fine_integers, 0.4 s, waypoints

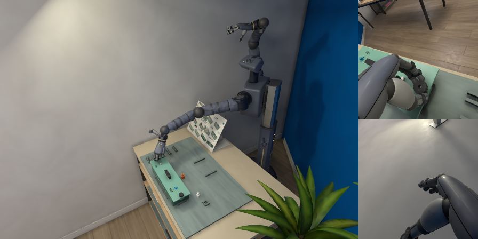R 222 9 825, 68 7 -73, 59 54 60, 96, tips 15 -12 123, 21 106 124, 4 106 125, -13 107 122, -28 104 102. L 505 786 109, 19 7 -98, 33 -94 -1, 24, tips 15 -26 125, 24 -65 125, 6 -65 125, -10 -40 66, -21 -39 59. Base. Camera -393 1673 1219, 50 -68 -53, -84 -54 -10
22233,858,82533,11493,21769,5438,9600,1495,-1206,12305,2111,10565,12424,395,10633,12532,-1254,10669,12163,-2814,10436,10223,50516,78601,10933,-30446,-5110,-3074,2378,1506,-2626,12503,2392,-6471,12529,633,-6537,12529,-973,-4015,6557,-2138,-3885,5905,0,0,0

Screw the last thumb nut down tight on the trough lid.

22227,879,82538,11495,21768,5439,9600,1492,-1200,12307,2113,10562,12425,393,10631,12533,-1256,10666,12164,-2815,10434,10224,50621,78684,10970,-31036,5476,-568,776,1653,-4860,11868,2192,-5471,12229,533,-5637,12129,-969,-4041,6132,-1985,-3891,5427,-1,0,-1
